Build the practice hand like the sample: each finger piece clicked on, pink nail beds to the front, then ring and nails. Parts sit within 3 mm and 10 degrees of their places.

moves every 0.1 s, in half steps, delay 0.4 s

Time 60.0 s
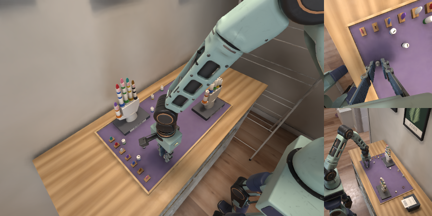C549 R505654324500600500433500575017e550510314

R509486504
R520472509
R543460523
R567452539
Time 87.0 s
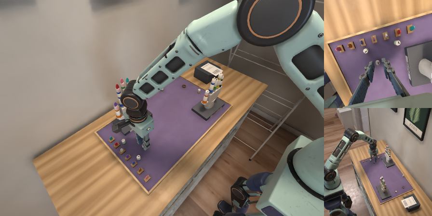C549 R482653337501600501429500571028e542521321

R500502500
hold
R501498502
R505484504500510500500
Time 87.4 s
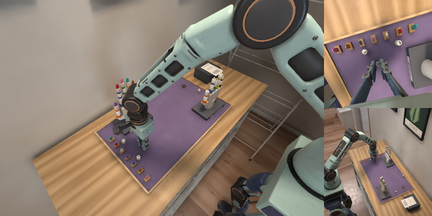C549 R482654337500600501430499571014e541522321

R512464509500522500500
R533448522500540500500
R552440538500558500500
R563440548498568501500
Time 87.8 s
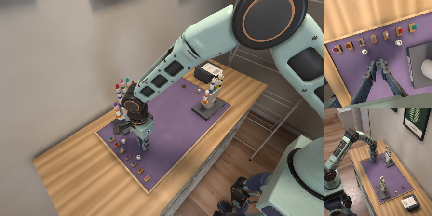C549 R482654337500600501430500571013e542522321

R566444549499568498500
R566446549499568498500
R567446548499568498500
R568448549499568498500
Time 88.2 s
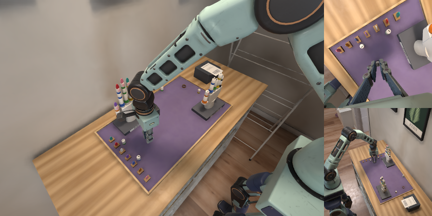C549 R489644342500600501454499589013e549513319

R568448549499568498500
R568448549499566498500
R568448549502568499500
R567448550502568499500
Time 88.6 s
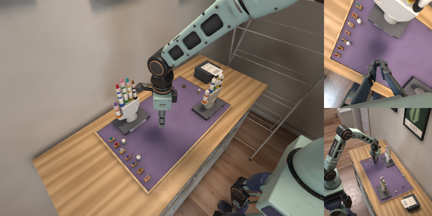C549 R504632352500600501505499600013e560503317

R568448549499568498500
R567450550499566498500
R568450552500568500500
R569450551500568500500
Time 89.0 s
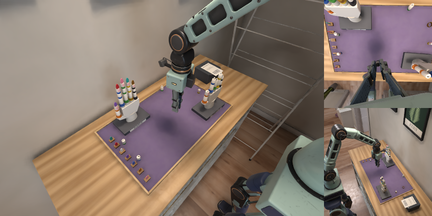C549 R519620363500600501554500584013e570497315

R569452551499568498500
R571454553501568497500
R571458553501566497500
R575460552500568500500
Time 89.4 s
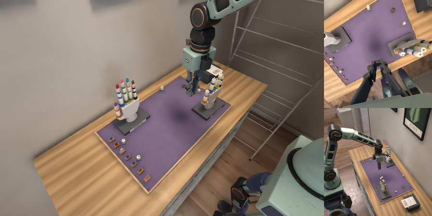C549 R534609374500600500589500545013e578493313

R576468554500568500500
R575480557500568500500e494506518
R573496556502566499500
R558516544501558497500
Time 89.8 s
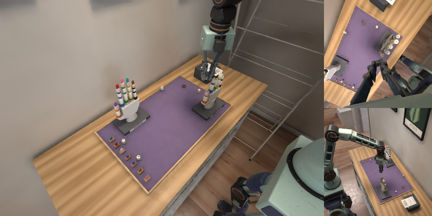C549 R550598385500600500600500495013e583491313

R540534530501548497500
R520540513502532499500
R507536503503518501500
R500522500500508500500
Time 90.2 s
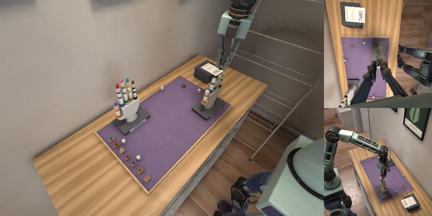C549 R566594397500600500584500446013e583492317

R498508501500502500500
R500500500500500500500
hold
hold
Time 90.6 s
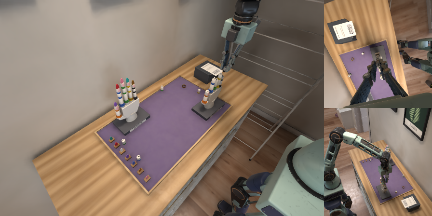C549 R572601401500600500567500426013e580494321

hold
R497508499
R497514499
R500518500
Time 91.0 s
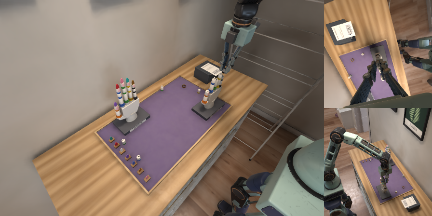C549 R572602401500600500566500425013e580495322

R501518502
R500520500
R500520500
R500520500
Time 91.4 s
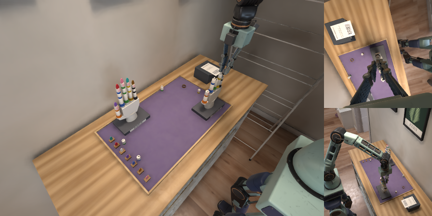C549 R572604401501600500566500425013e579495322

R500524500
R500528500
hold
R500530500
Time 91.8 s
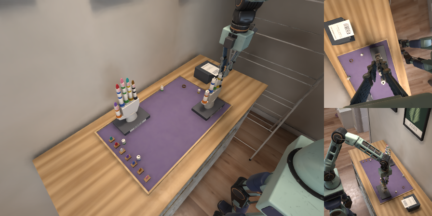C549 R572607401500600500566500425013e578496323

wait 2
R500520500
R500510500
R500502500
R500496500
R500494500
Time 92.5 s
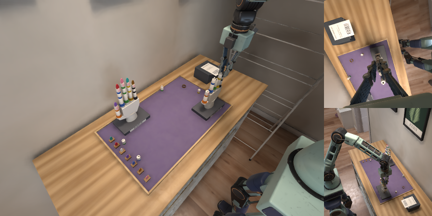C549 R572607401500600501566501425013e578496324

hold
hold
R500494500500500500515
hold
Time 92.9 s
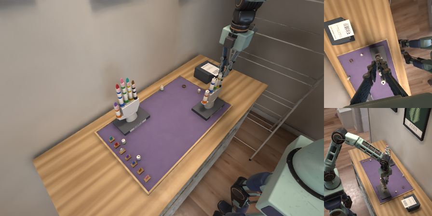C549 R572607401500600500566500425013e578496323

hold
hold
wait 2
R499490498
R499470498502500499500
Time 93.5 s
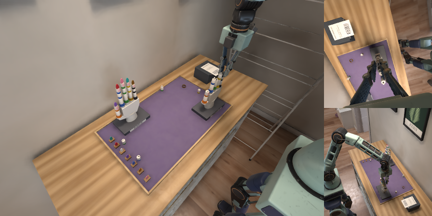C549 R572606401500600500566500425018e578496323

R492452503502498499500
R478444509502496499500
R455464519502494499500
R431500526501492497500
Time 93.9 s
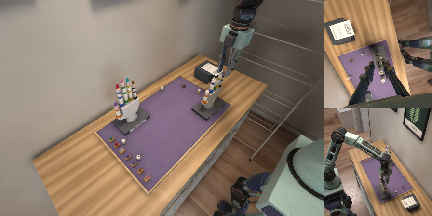C549 R572604401501600500566500425028e579496323

R417532533502492496500
R411552534502492496500
R412560533503492498500
R412564533504490500500
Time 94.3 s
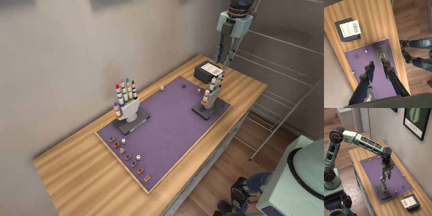C549 R565595404501600502569501428028e579495320

R412564533504490500500
R412562533504492500500
R413562535504492500500
R413564535504490500500
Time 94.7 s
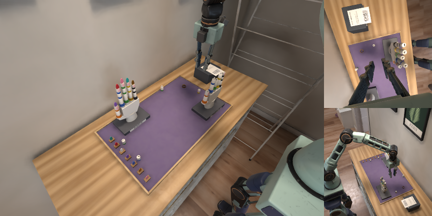C549 R546606411504600504573499432028e567504329

R415564534504492500500
R414566532504492500500
R417568533504492500500
R424570533504490500500
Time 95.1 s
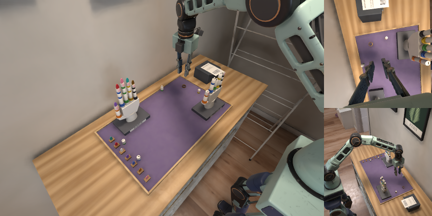C549 R526620419506600506578499437028e555519337

R443566526504492500500
R469554515
R489532505
R498512501
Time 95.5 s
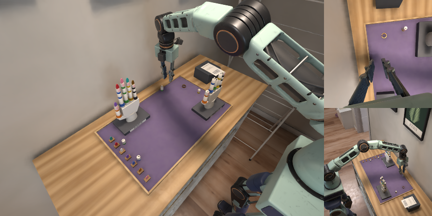C549 R508634426507599509582499442028e546539345

hold
hold
hold
hold
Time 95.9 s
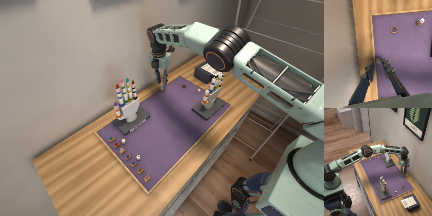C549 R502644429508599510583499445028e544554350

R501516502
R501534502
R500540500
R498532501
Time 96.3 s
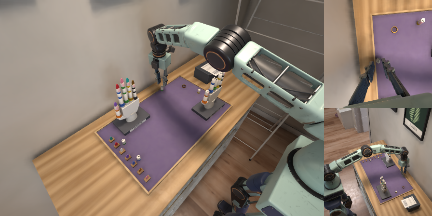C549 R502644429507599510583500445028e544553350

R500520500
R500510500
R500504500
hold
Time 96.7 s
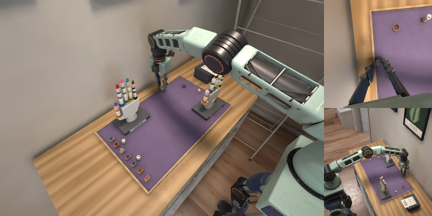C549 R502651429507599510583500445028e543557351

R500500500500498500472
R500500500
hold
hold
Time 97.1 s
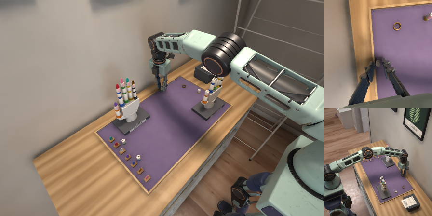C549 R502653429507599510583500445028e543558351

hold
hold
R502498499
R505482497500502500500
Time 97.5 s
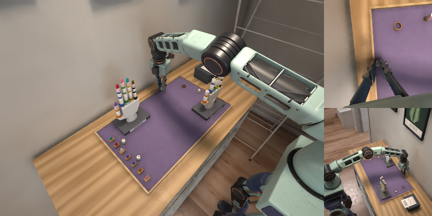C549 R502653429507599510584500445016e543558351

R512462493500504500500
R533440482500506500500
R554428469500506500500
R563424461499508498500e512398450
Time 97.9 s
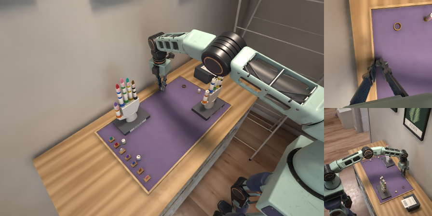C549 R502652429507599510584500445015e543558351

R568426458499508498500
R569430459499508498500
R573428459499510498500
R572430457498510497500
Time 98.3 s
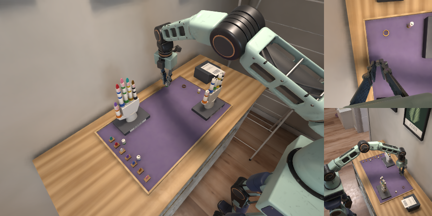C549 R511639424506599511581501442015e545541345

R571432458498508497500
R572432460499508498500
R573430459499510498500
R573432459498510497500
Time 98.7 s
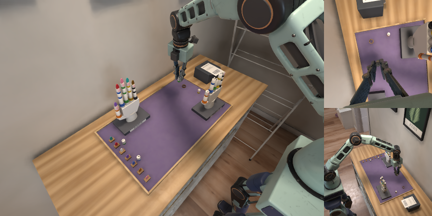C549 R526623414507599511577502436015e551520334

R572432457496508498500
R572434457497508499500
R573440459499510498500
R563466465499508498500
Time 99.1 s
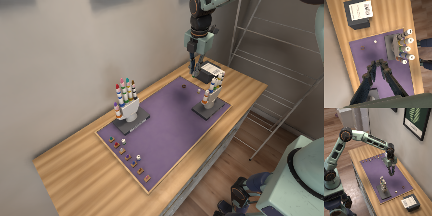C549 R542608405508599510573501431015e561505323

R550494474499506498500
R528518488
R510528496499502498500
R500522500
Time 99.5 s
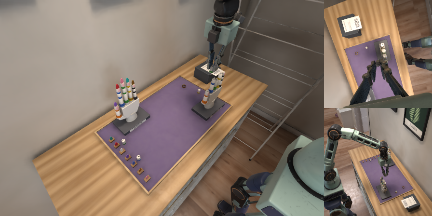C549 R557595395508599509568501427015e575494313

hold
hold
hold
hold
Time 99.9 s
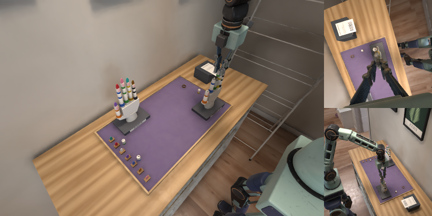C549 R563599393509599508566500425015e579492311

R500508500
R500516500503500501500
R501518502
R500516500
R500520500
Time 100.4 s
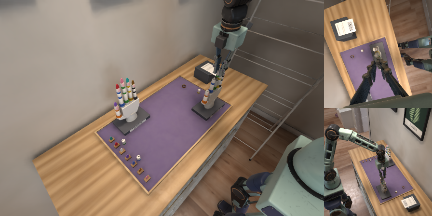C549 R563600393509599508566500425015e578492311

R501522502
R501520502
R501524502
R501528502
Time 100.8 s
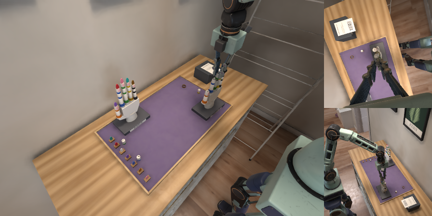C549 R563603393509599509567501425015e577492312

hold
R501528502
hold
hold
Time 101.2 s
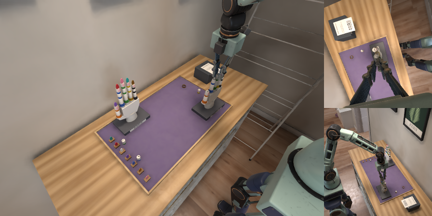C549 R563605393508599510567502425015e576493312

R501518502
R500508500
R500500500
R500494500
R500492500
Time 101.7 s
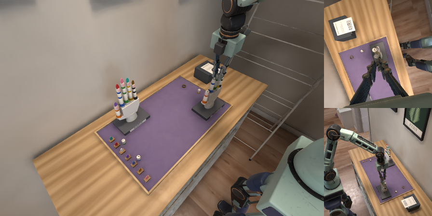C549 R563605393508599510567502425015e576493312

hold
hold
R500492500500500500513
hold
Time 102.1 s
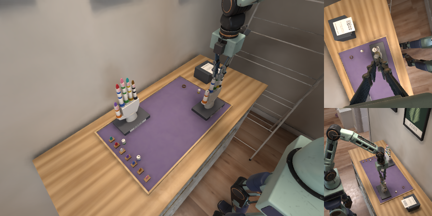C549 R563605393509599509567501425015e577493312

hold
hold
R500492500
R500474500500496500500
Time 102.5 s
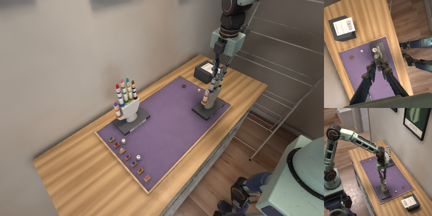C549 R563604393509599509566501425022e577493312

R498456504498488501500
R497444511498478501500
R494456532497472502500
R489484554497470502500
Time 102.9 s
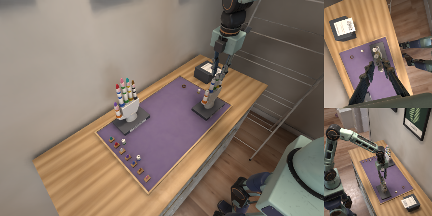C549 R563602393509599509567501426028e577492312

R485526566496466500500
R486562561496462500500
R490584549497460502500
R490592541497460502500
